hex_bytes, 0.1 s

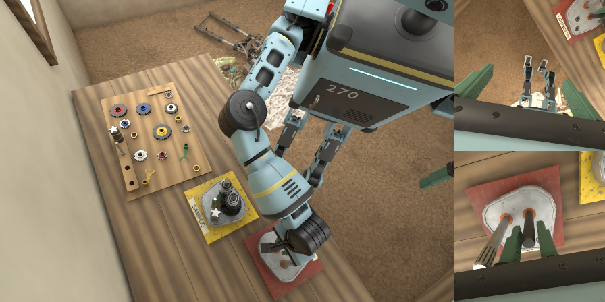R 234 757 92, 0 100 0, -47 1 88, 25. L 517 443 161, 0 100 0, -94 0 34, 110. Base. Camera 1624, 8 88 47, 100 -9 0

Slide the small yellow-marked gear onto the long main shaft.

7FD80B71D800800800B68800800800800800800000800800800
